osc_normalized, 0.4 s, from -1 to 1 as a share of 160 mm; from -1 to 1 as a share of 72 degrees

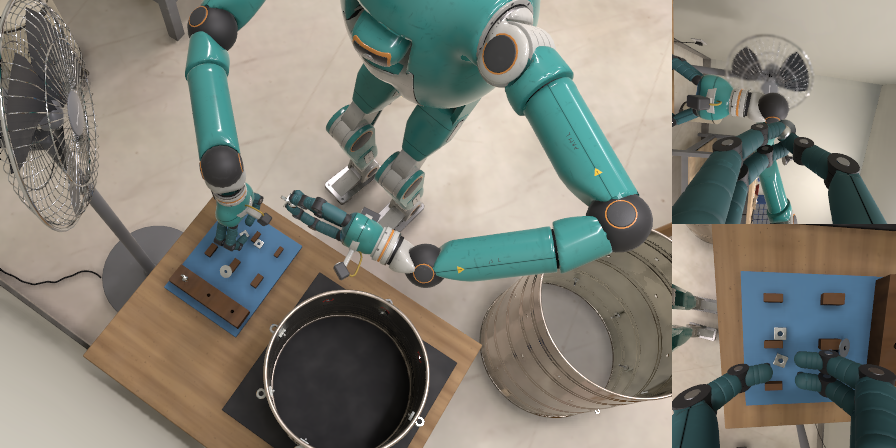R 551 65 38, 3 16 -99, 95 29 8, 20, tips 0 -20 129, 12 18 131, -12 18 131. L 493 168 284, 36 -93 6, 6 9 99, 0, tips 0 6 144, 12 -7 146, -12 -1 145. Base. Camera 753 484 1253, -27 -24 -93, -73 68 4

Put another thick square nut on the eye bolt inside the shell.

[-0.008, -0.001, -0.120, -0.010, -0.002, 0.000, 0.67, 0.000, 0.000, 0.000, 0.000, 0.000, 0.000, 0.000, 0.000, 0.000, 0.000, 0.000, 0.000, 0.000, 0.000, 0.000, 1.00, 0.000, 0.000, 0.000, 0.000, 0.000, 0.000, 0.000, 0.000, 0.000, 0.000, 0.000, 0.000]
